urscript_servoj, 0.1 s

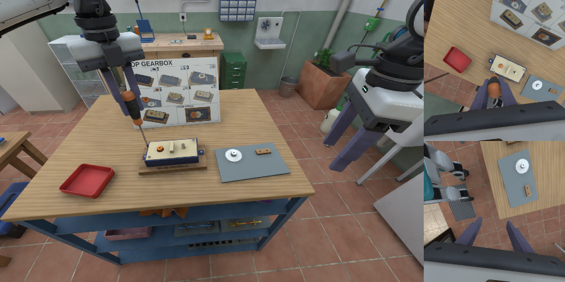R joints 103 58 -83 110 -76 105 -20, 409 -270 1089, 0 0 -100, 96 -27 0, 71. L joints 109 37 -90 78 -78 104 -97, 524 234 1124, 0 -1 -100, 66 -75 1, 29. Torso joints 397. Camera 152 3 1369, 71 2 -70, 3 -100 0
servoj([1.8054, 1.0095, -1.4429, 1.9206, -1.3351, 1.8338, -0.3430]) # right
rq_move(113) # right
servoj([1.8955, 0.6534, -1.5646, 1.3567, -1.3555, 1.8171, -1.6942]) # left
rq_move(198) # left
set_torso([0.397])

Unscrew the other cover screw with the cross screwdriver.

servoj([1.8049, 1.0106, -1.4431, 1.9215, -1.3359, 1.8331, -0.3436]) # right
servoj([1.8675, 0.6755, -1.5685, 1.3889, -1.3723, 1.8033, -1.8117]) # left
rq_move(255) # left
